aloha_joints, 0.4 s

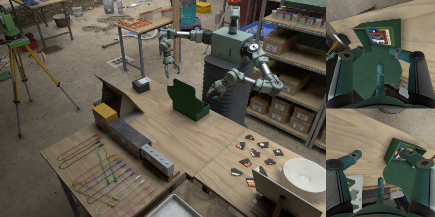R joints 96 60 -91 112 129 -91 0, 463 -246 996, 6 30 -95, 20 93 31, 95, tips 0 -56 147, 48 28 146, -48 28 146. L joints 61 54 -56 122 110 -83 13, 455 143 968, 19 -57 -80, -24 76 -60, 48, tips 0 32 146, 27 -16 146, -28 -16 146. Torso joints 362. Base. Camera 1774 1049 2030, -55 -59 -60, -71 70 -4
[1.058, 0.950, -0.983, 2.138, 1.918, -1.441, 0.226, 0.34, 0.000, 0.032, 0.146, 0.027, -0.016, 0.146, -0.028, -0.016, 0.146, 1.672, 1.045, -1.583, 1.950, 2.259, -1.594, 0.003, 0.67, 0.000, -0.056, 0.147, 0.048, 0.028, 0.146, -0.048, 0.028, 0.146, 0.362, 0.000, 0.000, 0.000]

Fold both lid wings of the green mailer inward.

[0.871, 0.814, -0.951, 2.175, 1.581, -1.218, 0.290, 0.29, 0.000, 0.030, 0.147, 0.026, -0.015, 0.147, -0.026, -0.015, 0.147, 1.646, 0.988, -1.535, 1.826, 2.373, -1.590, -0.147, 0.68, 0.000, -0.056, 0.147, 0.048, 0.028, 0.146, -0.049, 0.028, 0.146, 0.362, 0.000, 0.000, 0.000]
